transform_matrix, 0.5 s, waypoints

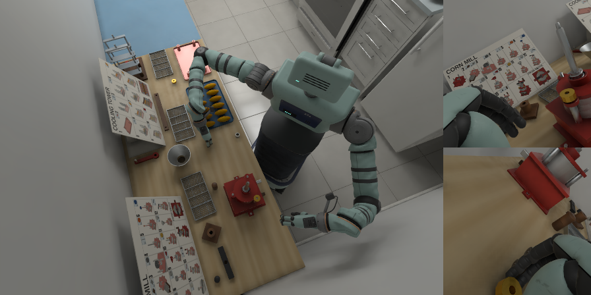R 406 -320 14, 0 0 -100, 59 81 0, 21, tips 13 21 105, 18 55 105, 3 54 106. L 549 160 182, -5 -42 -91, -75 62 -25, 32, tips 13 -17 105, 18 -62 105, 3 -61 105. Base. Camera 743 21 1047, -31 -24 -92, -55 83 -3
right matrix: -0.808 0.590 -0.001 0.406 0.590 0.808 0.002 -0.320 0.002 0.001 -1.000 0.014; gripper: 0.021; thumb: 0.013 0.021 0.105; index: 0.018 0.055 0.105; middle: 0.003 0.054 0.106
left matrix: -0.665 -0.745 -0.047 0.549 -0.665 0.620 -0.416 0.160 0.339 -0.245 -0.908 0.182; gripper: 0.032; thumb: 0.013 -0.017 0.105; index: 0.018 -0.062 0.105; middle: 0.003 -0.061 0.105
base: 0.000 0.000 0.000

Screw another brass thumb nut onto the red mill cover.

right matrix: -0.808 0.590 -0.002 0.406 0.590 0.808 0.002 -0.320 0.002 0.001 -1.000 0.021; gripper: 0.005; thumb: 0.014 0.032 0.102; index: 0.018 0.048 0.103; middle: 0.004 0.049 0.103
